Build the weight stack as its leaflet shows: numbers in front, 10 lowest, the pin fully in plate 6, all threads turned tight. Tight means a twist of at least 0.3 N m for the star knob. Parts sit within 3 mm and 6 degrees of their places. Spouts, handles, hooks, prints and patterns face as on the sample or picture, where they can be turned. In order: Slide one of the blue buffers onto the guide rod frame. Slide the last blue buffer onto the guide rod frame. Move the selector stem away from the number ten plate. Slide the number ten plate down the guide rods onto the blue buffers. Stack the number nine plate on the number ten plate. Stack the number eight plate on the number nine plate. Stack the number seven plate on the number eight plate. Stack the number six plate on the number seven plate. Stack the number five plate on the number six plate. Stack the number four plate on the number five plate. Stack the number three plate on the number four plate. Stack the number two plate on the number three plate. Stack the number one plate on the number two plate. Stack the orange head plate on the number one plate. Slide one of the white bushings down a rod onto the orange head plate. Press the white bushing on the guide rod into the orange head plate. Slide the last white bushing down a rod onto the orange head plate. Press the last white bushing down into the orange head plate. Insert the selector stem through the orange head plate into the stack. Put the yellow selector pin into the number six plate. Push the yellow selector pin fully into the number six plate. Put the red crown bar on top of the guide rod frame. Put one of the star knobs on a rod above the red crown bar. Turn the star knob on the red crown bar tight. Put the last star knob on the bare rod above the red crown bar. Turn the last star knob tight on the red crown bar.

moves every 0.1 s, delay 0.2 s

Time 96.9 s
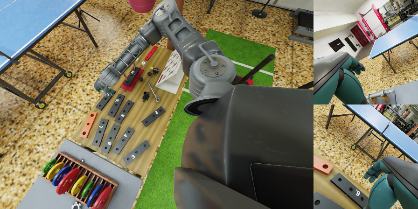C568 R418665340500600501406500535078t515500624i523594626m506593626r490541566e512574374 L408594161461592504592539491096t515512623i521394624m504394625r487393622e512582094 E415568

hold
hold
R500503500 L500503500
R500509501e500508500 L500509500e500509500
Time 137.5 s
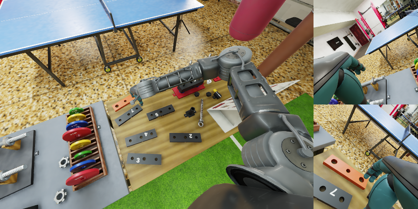C560 R468653348501600499439501579078t515501624i523593626m506593625r490540566e572573338 L380596235473592528565539434096t515512623i521394624m504394625r487393622e417584117 E455560

R466529483500498500500
R475521487
R485512493
R494505497
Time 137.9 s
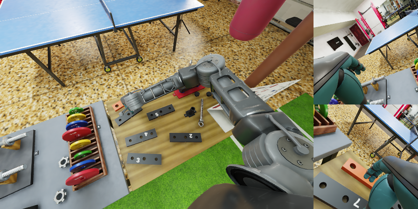C560 R454665341501600500437501578078t515501624i523593626m506593625r490540566e554581336 L380596235473592528565539434096t515512623i521394624m504394625r487393622e417584117 E455560

R499501500
hold
hold
hold
hold
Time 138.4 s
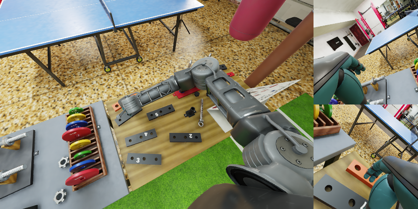C560 R450668339500600500437500578078t515501624i523593626m506593625r490540566e549583335 L380596235473592528565539434096t515512623i521394624m504394625r487393622e417584117 E455560

R500501500
hold
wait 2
R501512499t500502500
R501524499t500510501i500497500m500496500e495509497
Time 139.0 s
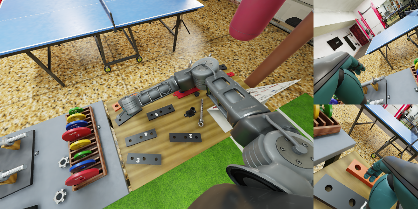C560 R450668339500600500437500578078t515501624i523593626m506593625r490540566e549583335 L380596235473592528565539434096t515512623i521394624m504394625r487393622e417584117 E455560

R501531499t500504500i500496500m500495500e492513495
R500528501t500505500i500499500m500498500e493512495
R500525500t501517499i500491500m500491499r500500498
R500520500t500498500i500499500m500499500r500500501
